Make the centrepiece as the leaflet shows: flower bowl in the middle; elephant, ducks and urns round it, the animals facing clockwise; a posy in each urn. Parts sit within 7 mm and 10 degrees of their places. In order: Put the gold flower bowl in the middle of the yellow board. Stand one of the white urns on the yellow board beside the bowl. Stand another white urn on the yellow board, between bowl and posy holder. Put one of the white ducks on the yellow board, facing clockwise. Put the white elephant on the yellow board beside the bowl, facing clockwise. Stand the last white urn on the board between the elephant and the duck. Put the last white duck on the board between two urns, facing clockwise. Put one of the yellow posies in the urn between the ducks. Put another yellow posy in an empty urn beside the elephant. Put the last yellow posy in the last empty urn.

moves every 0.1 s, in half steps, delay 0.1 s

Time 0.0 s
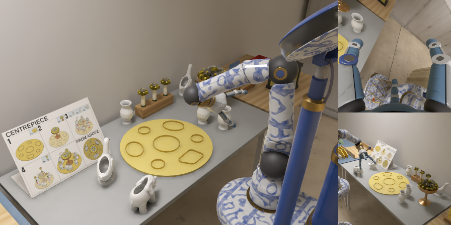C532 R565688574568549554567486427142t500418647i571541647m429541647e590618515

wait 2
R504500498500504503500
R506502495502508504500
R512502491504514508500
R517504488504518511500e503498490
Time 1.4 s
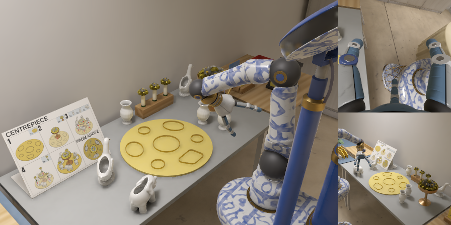C532 R576693560575563520513515402142t500418647i571541647m429541647e588617507

R508522453518570516500e477500480
R502524451518574513500e472502484
R492528454519580512500e466504489
R484530455518584509500e464506495
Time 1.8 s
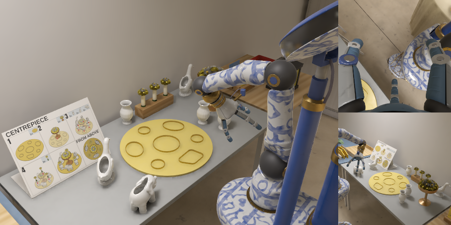C532 R577699549570570490460527412142t500418647i571541647m429541647e583618503

R476534459516588505500e459508504
R466536465514594501500e458510513
R458536473512598497500e458510523
R453536482509600494500e460512533
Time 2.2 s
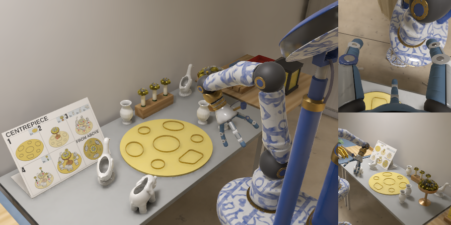C532 R570707539551575458415535461142t500418647i571541647m429541647e573620505

R448538493504602491500e465514544
R444536505498604489500e470518553
R442536517492606487500e479518562
R443534529486608485500e487520568
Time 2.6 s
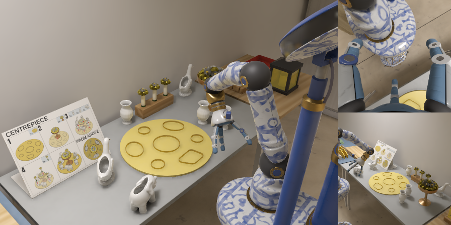C532 R558715538515573434416544530142t500418647i571541647m429541647e566624516

R443530545480608483500e497522573
R447528560474608485500e508524576
R456524572468606486500e520524580
R466520585463604489500e531524578
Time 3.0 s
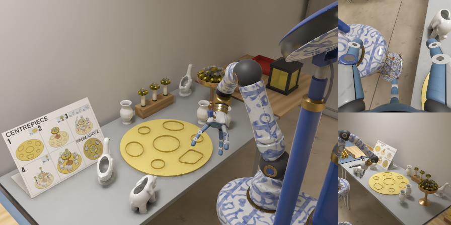C532 R544721548467563429467562571142t500418647i571541647m429541647e566629533

R478516596458602493500e542524577
R492512604452598497500e550526573
R506508612450594503500e559526567
R519506614450590507500e568528559
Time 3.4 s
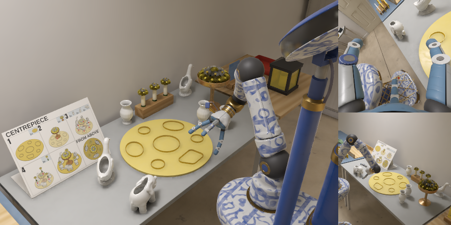C532 R539724569425545452519585550142t500418647i571541647m429541647e576635549

R536504615448586513500e574526551
R550502613448580519500e577526543
R561500609450576523500e578526536
R571498601452570524500e578524526
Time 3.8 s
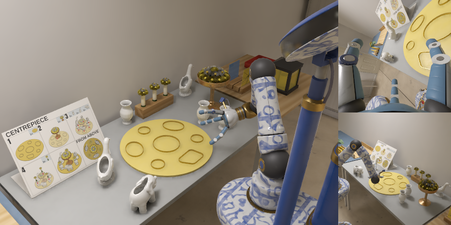C532 R546725595404525492525597498142t500418647i571541647m429541647e592641559

R580496593457564527500e577522518
R586496582460558530500e573522513
R586498572464552531500e570520507
R584498561470546530500e563518503
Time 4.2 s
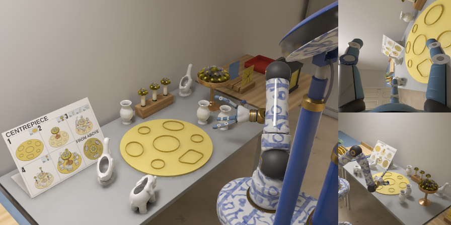C532 R563724616406509531496592460142t500418647i571541647m429541647e608646562

R581498551476540529500e556516499
R574498541480536527500e550514497
R566498532482530524500e542512494
R556498525486524519500e535510494
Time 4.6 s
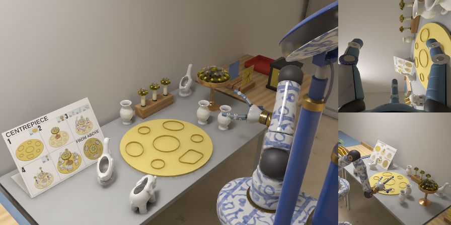C532 R580723627418499557464579450142t500418647i571541647m429541647e619649562

R544500518491518516500e526508495
R532500511494512511500e518506496
R516498505495508506500
R506498502
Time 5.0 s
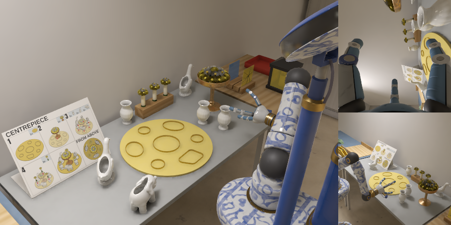C532 R589723631425495566451571450142t500418647i571541647m429541647e623650561

R500500500500500500500
hold
hold
hold
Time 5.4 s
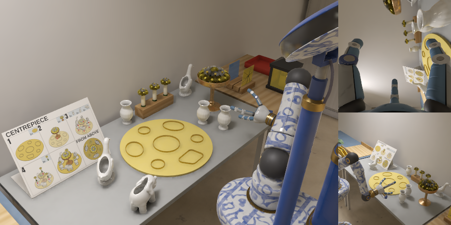C532 R590723631426495567450570450142t500418647i571541647m429541647e623651561

B504495500
B512486500
B520476500
B528468501
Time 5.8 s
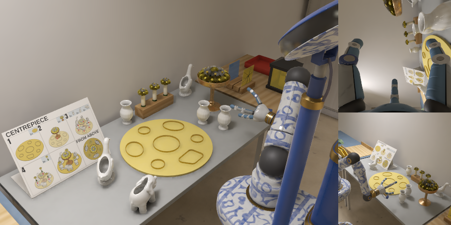C532 R590723638426495567450571450142t500418647i571541647m429541647e623651568

B534461501
B538455501
B540452501
B541451501
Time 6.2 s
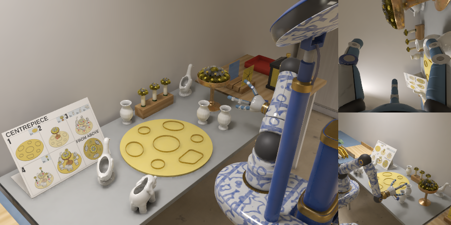C532 R590723663425495566450570449142t500418647i571541647m429541647e624651593

B540453501
B537456501
B533461500
B527468500
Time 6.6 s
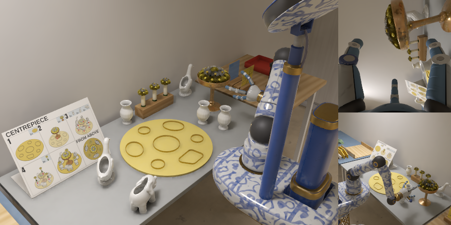C532 R591723688425495566450570449142t500418647i571541647m429541647e624651618

B520477500
B511487501
hold
hold
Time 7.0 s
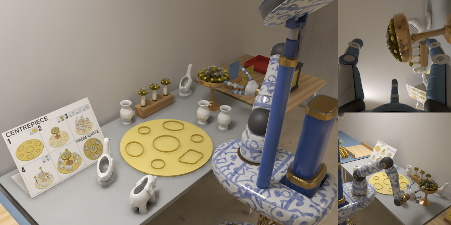C532 R590723696425495566450570449142t500418647i571541647m429541647e624651626

hold
hold
R502514501t500502500i499499500m501499500
R503532500t500507500i494496500m506496500
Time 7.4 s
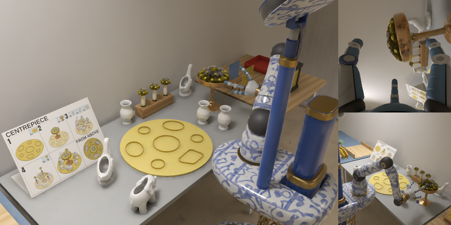C532 R591724696425495566450570449142t500418647i571541647m429541647e625651627

R508556499t500512500i490494500m510494500
R514572498t500511500i490495500m510495500
R515574496500502500500t500509500i491495500m509495500
R514564495t500506500i491495500m509495500
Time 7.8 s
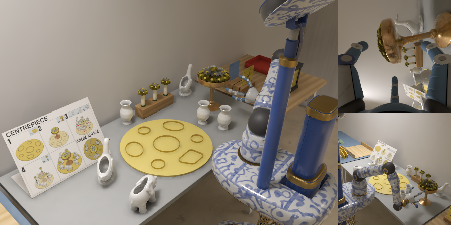C532 R593738695425495566450570450121t500432647i559534647m441534647e629663633

R510546497t500505500i491495500m509495500
R506532499t500505500i491495500m509495500
R499522504t500506500i491495500m509495500
R493518510t500507500i491495500m509495500
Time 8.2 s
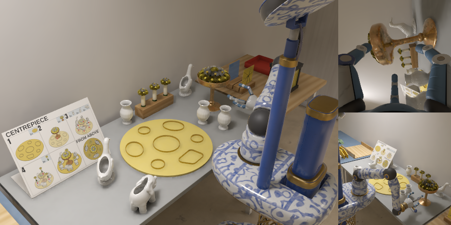C532 R594746696426495567450571450098t500439647i548528647m453528647e631670635

R490514510t500508500i496498500m504498500
R490508510t500508500i496498500m504498500
R494504505t500505500i500500499m500500499
Rt500504500i489493499m511493499
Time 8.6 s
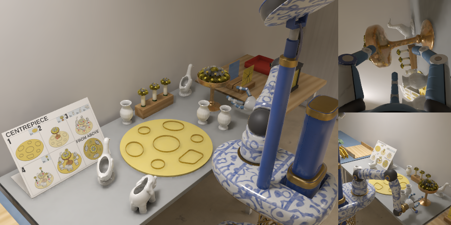C532 R592748697426495567450571450086t500447647i544525647m457525647e630672637

R500500500t500498500i499499500m501499500
Rt500503499
hold
hold
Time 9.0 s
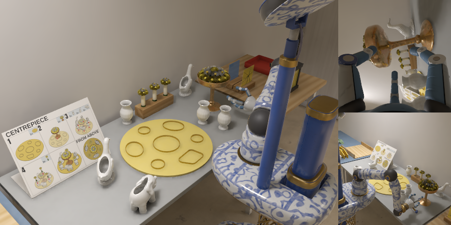C532 R592748697426495567450571450082t500450646i542524647m458524647e630672637

Rt500501500
hold
R499500502
R494502508
R485506516
R474512528502502501500
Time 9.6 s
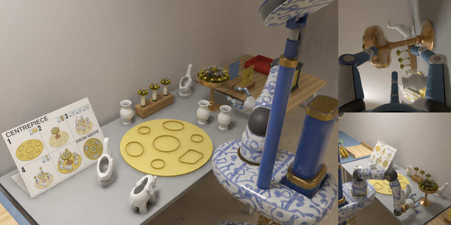C532 R591749699425495566450571450082t500451646i542524647m458524647e630673637

R464516538
R455514546502502504500
R451512548502502504500
R448508549
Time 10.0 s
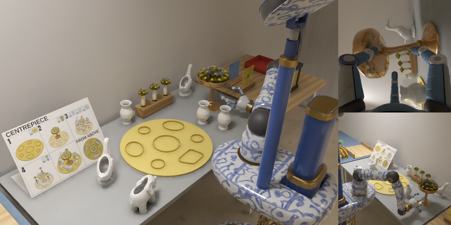C532 R582752708426492567448570451082t500451646i542524647m458524647e625679641

R445506549
R445502549500502500500e462516517
R448500549e461514515
R447496547
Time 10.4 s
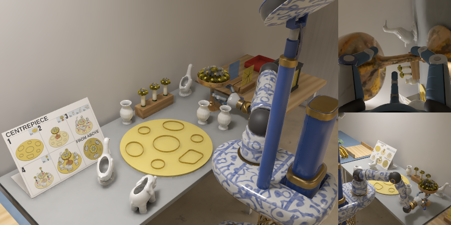C532 R569753720426492567448570452082t500451646i542524647m458524647e618683645

R448496546
R454496541
R461494535
R470494527
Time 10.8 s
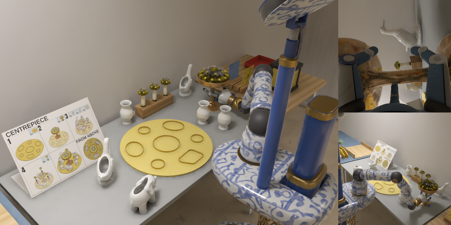C532 R560752728426492567448570452082t500451646i542524647m458524647e612686647

R480496520
R488498513
R491498508
hold
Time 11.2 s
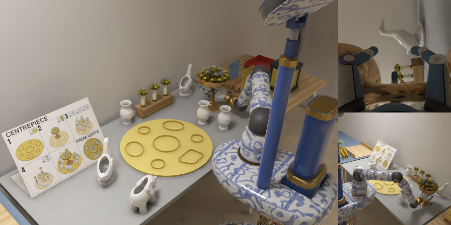C532 R557752732427492567448570452082t500451646i542524647m458524647e610687647

hold
Rt500503501i498499500m502499500
Rt500508501i493496500m507496500
Rt500512500i490494500m510494500
Rt500512500i490494500m510494500
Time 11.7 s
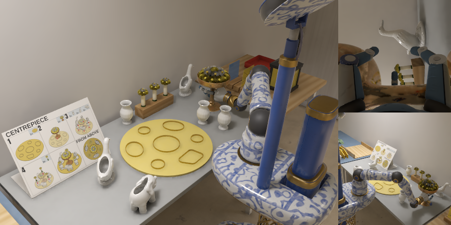C532 R557752732427492568448570452074t500455647i539522647m461522647e610687647

Rt500513500i489494500m511494500
Rt500503499i498499499m502499499
Rt500509497i488493496m512493496
Rt500503500i498499500m502499500
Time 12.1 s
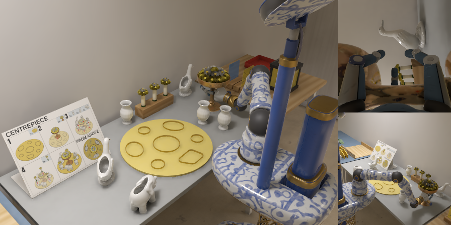C532 R557752732427492568448570452051t500467647i529517646m471517646e610687647

Ri497498501m503498501
Rt500500501i499499501m501499501
Rt500513495i483490493m517490493
Rt500501500i499499500m501499500
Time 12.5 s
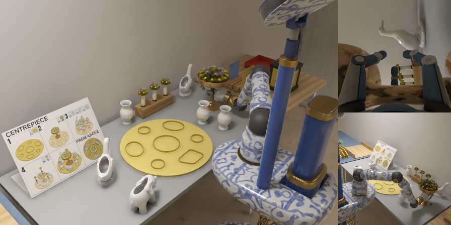C532 R557752732427492568448570452036t500473646i522513645m478513645e610687647

Rt500506499i494497498m506497498
R500496500499500504500t500494503i508505504m492505504
R500492500498498506500i505503502m495503502
R500488500497498510500
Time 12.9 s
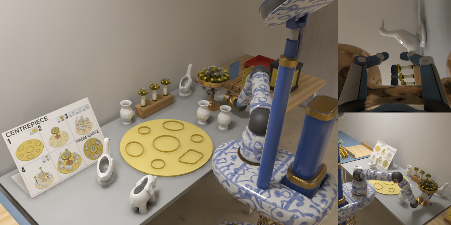C532 R557751732427491567446569451035t500474646i522513646m478513646e610687647

R500482500496498515500
R500478500495498516500
R500476500494498515500
R502476501495498514500
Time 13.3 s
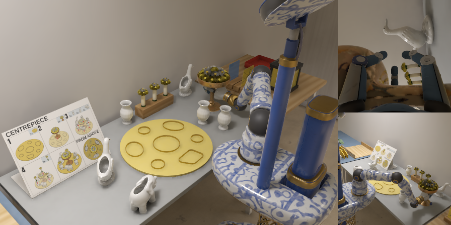C532 R557746732427485567440561448039t500472647i524514646m476514646e612687647

R502474501497498510500
R500468500
R498462499
R498462499
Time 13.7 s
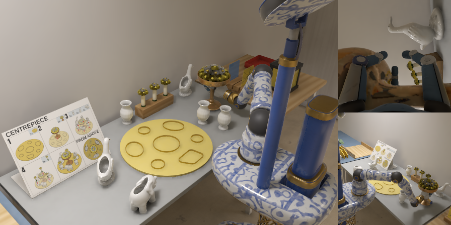C532 R557741732427482566437557447039t500473647i525514647m476514647e613684646

R500466500t500498500
R500472500
R500480500i499501500m499499500
R498488499
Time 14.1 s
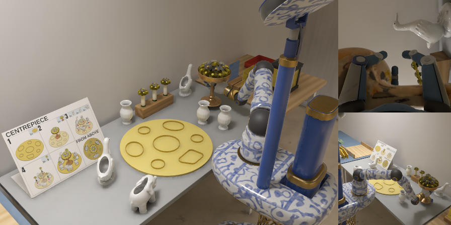C532 R557736732428481566437557447040t500472647i525514647m476514647e613680645

hold
R500496500
hold
hold
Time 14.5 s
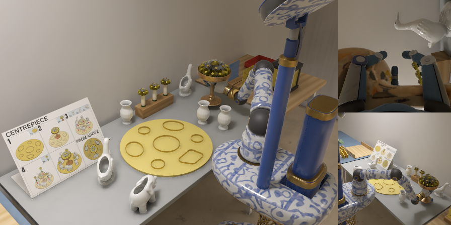C532 R557735732428481566437557447040t500472647i524514647m476514647e613680645

R500484497
R496466495497498498500
R488446486497494498500t500498499e489446484
R481434476497492498500
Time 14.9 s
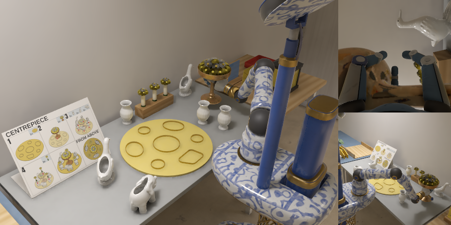C532 R556729731426482565438557446040t500472646i524514647m476514647e612675643

R469428464497490498500
R464428455497486498500t500499500m499498500
R457432447497484498500t500501500i496498499m503498499
R454438445498484499500t500504499i492496497m508495497
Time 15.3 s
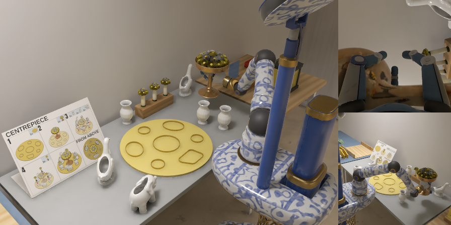C532 R548715722421482559443557441040t500472646i524514646m476514646e610661638

R450446440498482499500t500508498i488493495m512493495
R451452438497480498500t500506498i491495496m509494496
R451458435497480498500t500502499i497499499m503497499
R448462433497480498500t500497501i503502502m498500502
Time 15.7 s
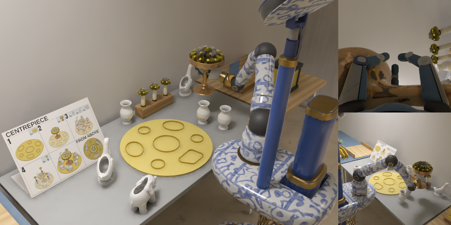C532 R538705708414482548451557434022t500479644i515508642m485510643e608651632

R447470430500478497500t500495502i505503503m496501503
R447478430500478497500t500495502i505503502m496501502
R449486429497478498500t500496501i503503501m496501501
R447494427497476498500i502503501
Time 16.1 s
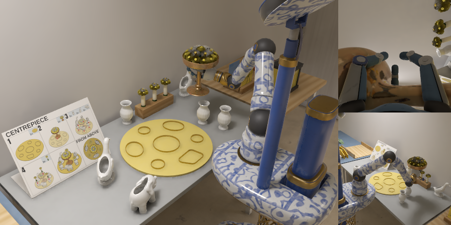C532 R526701693408482534462557427032t500475646i521510645m480513646e604646628

R450502427498476496500t500497501i502503501
R450508427498478496500m498500500
R451512425498478496500
R453518427500476497500t500498500
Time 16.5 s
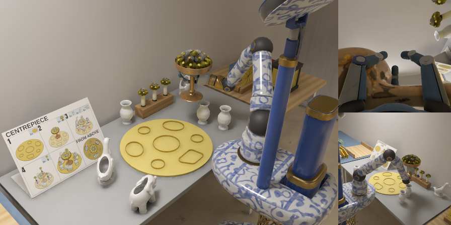C532 R515702676403483519474557422037t500473646i523512646m478514646e601645627

R454522428500476497500
R454524428498478496500t500498500i501501500
R455526426498478496500
R457528427498480496500
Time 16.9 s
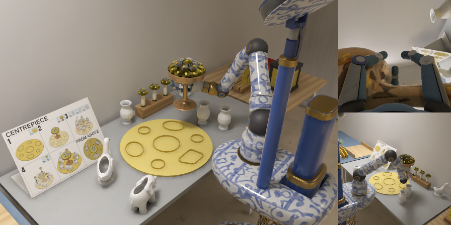C532 R505708660402482503487557419037t500473646i523512646m477514646e596648630

R457528427498480496500
R457530427499480494500
R457532430499482494500i499501500m500499500
R457534430498482496500t500499500
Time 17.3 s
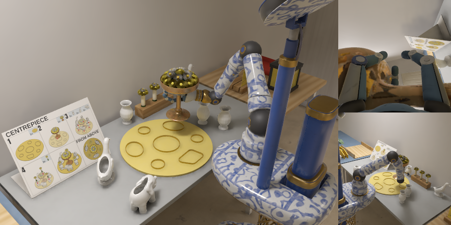C532 R496715644402483489499557418038t500473646i523512646m477514646e590653634

R459534429500484497500
R459536429501484496500
R461542433499486494500
R464544438499488494500
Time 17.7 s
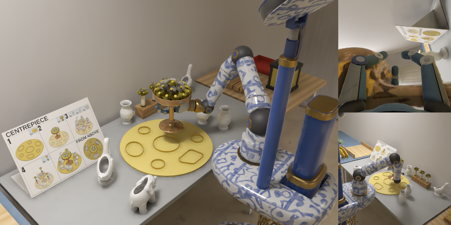C532 R487724629404483478509556418037t500473646i523512646m477514646e582661638

R473540452501492496500t500498500i500501500
R482532467501494496500
R492524481
R496518492t500499500i499501500
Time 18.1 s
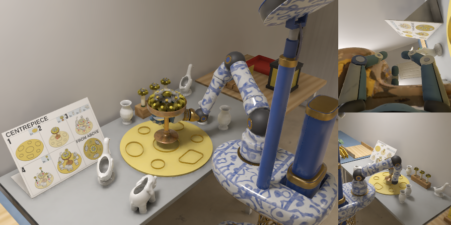C532 R483732621405483474512557418037t500473646i523512646m478514646e576668640

R500508497500498497500i498500500m501498500
Rt500501500m502497500
hold
R500496500499500494500t500499500m500498500
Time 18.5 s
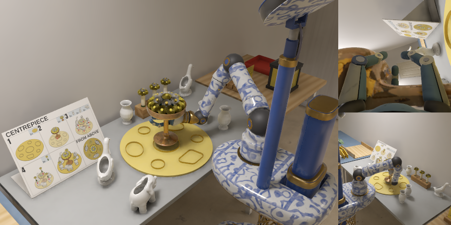C532 R483734621405483473513556418035t500474646i522512646m479514646e576670641

R500496500500500493500i500501500m499499500
hold
Rt500498500i501502500
Rm499499500
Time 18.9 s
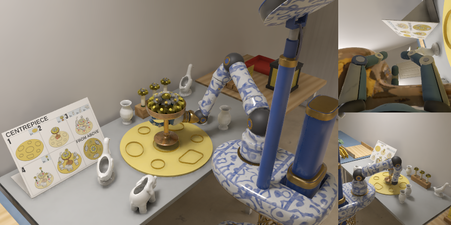C532 R483734621405484473514556419037t500473646i523512646m478514646e576669640

hold
R501502498
R502508497i499501500
R505516496500500497500t500499500i498500499m501498499
R506522495498500499500
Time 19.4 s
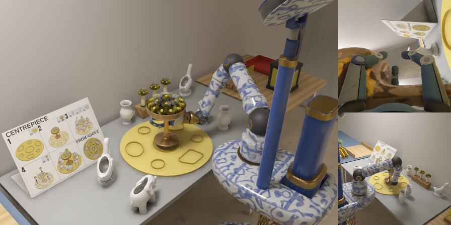C532 R483736620405484473514556418037t500473646i523512646m478514646e575671641

R502522497
R501520498t500501500i498500500m502498500
R501518498i497499500m502497500
R501514498501500496500
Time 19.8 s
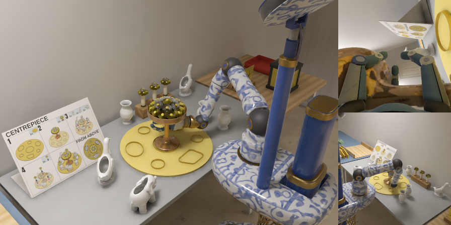C532 R484741620405483473513556418033t500474646i521511645m479513646e574677643

R500512500504500495500i499500500m501498499
R500516500506500495500t500499500i501502500m500499500
R502520501514500495500t500498500m499500500
R503522500518502499500t500498501i505503501m496502501
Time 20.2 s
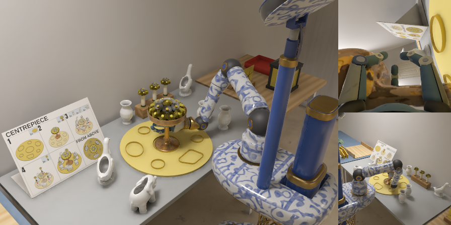C532 R484745620405486472515560421033t500473646i520512645m480512645e574677643

R504518498520502500500m496502501
R503514500517502498500i503502501
R503508500512502497500
R501506498507500498500t500497500i503502500m497502500
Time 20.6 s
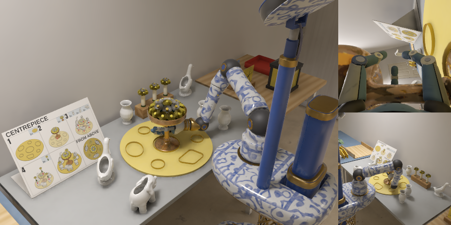C532 R484748619404491472514569429040t500472647i524514646m476514646e573678643

R500502500503500500500t500491500i508504500m492505500
Rt500486500i512507500m488507500
Rt500483500i515509500m485509500
Rt500487500i512507500m488507500
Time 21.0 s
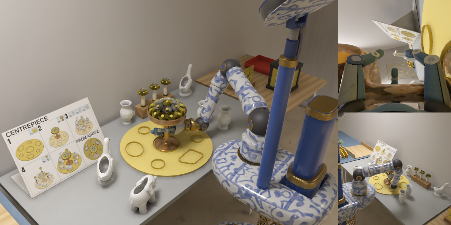C532 R484748619404491472514570430064t500459647i534520646m466520646e573678642

hold
Rm496502500
hold
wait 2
R509502502502500497500
